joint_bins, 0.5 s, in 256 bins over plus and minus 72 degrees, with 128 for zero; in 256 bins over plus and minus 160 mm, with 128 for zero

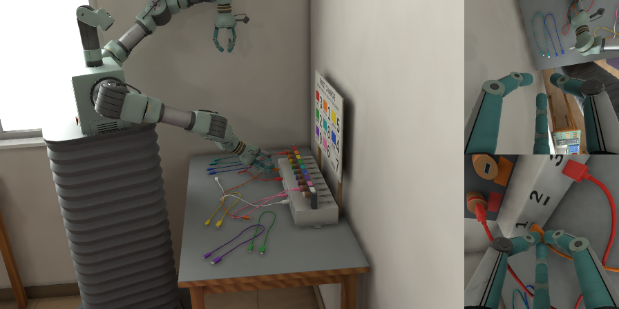R joints 67 4 -111 64 45 -83 -44, 667 -61 40, 73 -25 -63, -60 21 -77, 6, tips 0 -11 146, 10 6 147, -9 5 146. L joints 129 11 -132 44 -84 122 -110, 600 178 528, 0 0 -100, 0 -100 0, 30, tips 0 23 147, 20 -11 147, -20 -11 147. Torso joints 444. Camera -118 -1737 902, 32 86 -39, 93 -37 -7

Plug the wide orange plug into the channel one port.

128 126 128 119 128 134 123 10 128 128 128 128 128 128 128 128 128 127 127 128 126 128 129 127 55 128 128 128 128 128 128 128 128 128 128
